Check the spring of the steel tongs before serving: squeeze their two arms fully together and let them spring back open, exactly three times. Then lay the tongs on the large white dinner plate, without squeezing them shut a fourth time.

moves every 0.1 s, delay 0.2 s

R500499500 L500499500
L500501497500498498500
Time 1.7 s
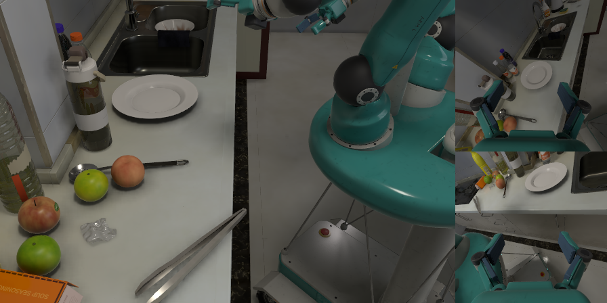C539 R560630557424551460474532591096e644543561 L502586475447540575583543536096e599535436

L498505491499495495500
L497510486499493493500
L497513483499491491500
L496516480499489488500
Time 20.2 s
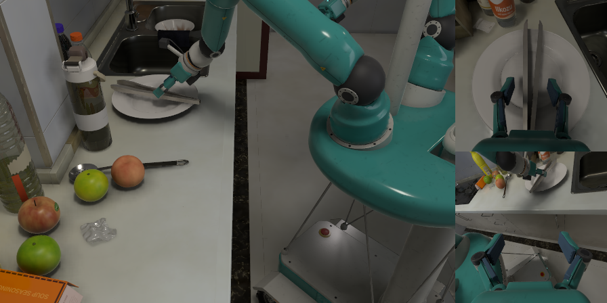C539 R560630557424551460474533591096e643543561 L452663529433571524534500594066e509564475

L521462492
L519469493
L515477494
L508488497
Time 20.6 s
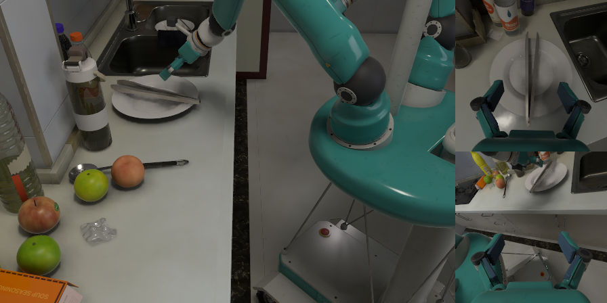C539 R560630557424551460474533591096e643543561 L460646526433571524534500594096e518552468

L502496499
hold
hold
hold
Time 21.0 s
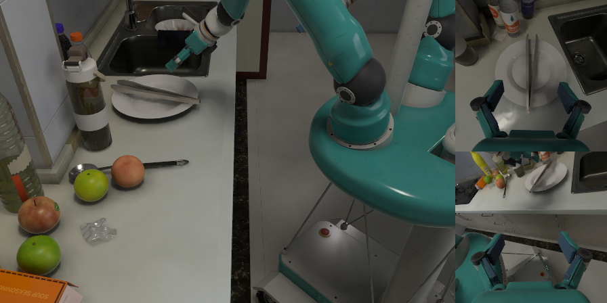C539 R560630557424551460474532591096e643543561 L464640525434571524534500594096e523548464

hold
hold
hold
hold
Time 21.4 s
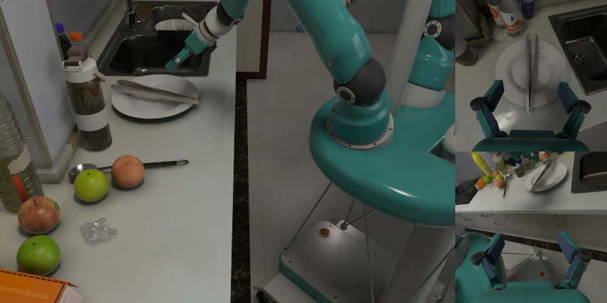C539 R560630557424551460474532591096e643543561 L464640525434571524534500594096e523548464

hold
hold
hold
hold
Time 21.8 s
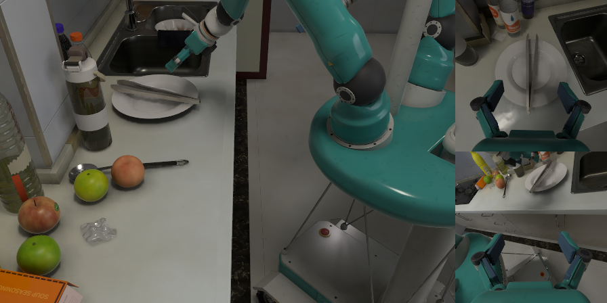C539 R560630557424551460474532591096e643543561 L464640525434571524534500594096e522548464

done
